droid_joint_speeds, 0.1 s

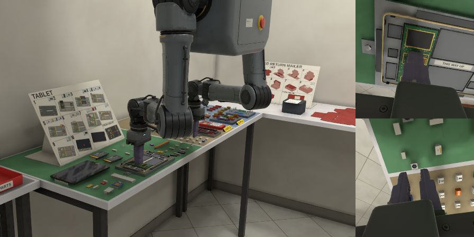R joints -18 -9 26 111 -32 -91 -87, 291 -328 55, -1 0 -100, 100 3 -1, 18. L joints -6 4 -43 95 31 -88 13, 314 40 32, 0 0 -100, 3 -100 0, 0. Torso joints 638. Base. Camera -557 1192 583, 50 -83 -26, -85 -53 3

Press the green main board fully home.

[-0.01, 0.00, 0.01, 0.01, 0.00, 0.00, -0.01, 0.81, -0.07, -0.03, 0.06, -0.07, -0.03, 0.12, -0.03, 1.00, -0.001, 0.000, 0.000, 0.00]
